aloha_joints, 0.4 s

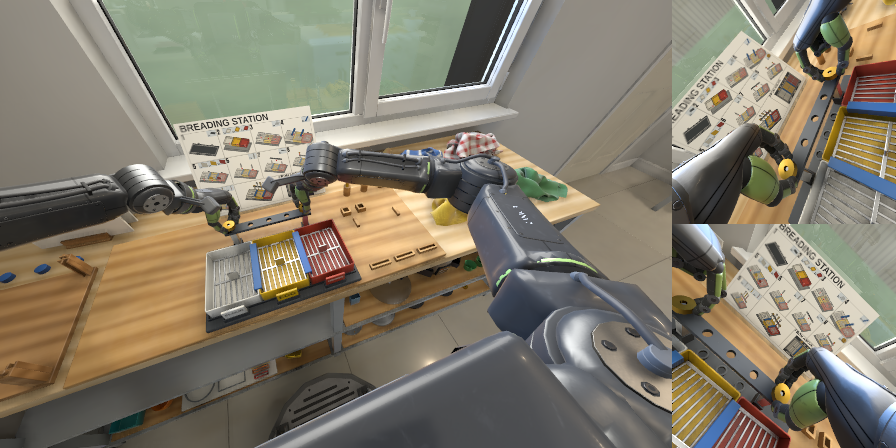R joints 78 35 -81 101 49 -73 60, 556 -99 929, 1 1 -100, 99 15 1, 21, tips 14 28 124, 24 63 125, 7 66 125, -10 42 56, -22 41 51. L joints 105 35 -118 95 82 -37 31, 558 101 929, 0 2 -100, -81 59 1, 22, tips 16 -28 124, 24 -64 126, 6 -65 125, -10 -43 56, -22 -42 51. Torso joints 403. Base. Camera 97 -28 1369, 62 -23 -75, -35 -94 0
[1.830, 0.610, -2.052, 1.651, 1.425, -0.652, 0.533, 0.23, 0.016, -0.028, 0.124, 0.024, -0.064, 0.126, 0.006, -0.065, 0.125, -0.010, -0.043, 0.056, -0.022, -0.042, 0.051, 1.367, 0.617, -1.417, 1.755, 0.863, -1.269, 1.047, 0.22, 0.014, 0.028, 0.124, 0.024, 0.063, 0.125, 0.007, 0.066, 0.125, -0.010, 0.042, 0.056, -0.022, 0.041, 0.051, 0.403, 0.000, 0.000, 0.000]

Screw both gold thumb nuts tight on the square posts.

[1.585, 0.640, -1.700, 1.433, 1.862, -0.859, -0.462, 0.07, 0.015, -0.040, 0.121, 0.023, -0.058, 0.124, 0.006, -0.059, 0.123, -0.010, -0.043, 0.055, -0.021, -0.042, 0.052, 1.367, 0.464, -1.414, 1.692, 0.751, -1.626, 1.521, 0.07, 0.017, 0.041, 0.121, 0.023, 0.059, 0.124, 0.006, 0.057, 0.122, -0.011, 0.042, 0.056, -0.021, 0.041, 0.051, 0.403, 0.000, 0.000, 0.000]
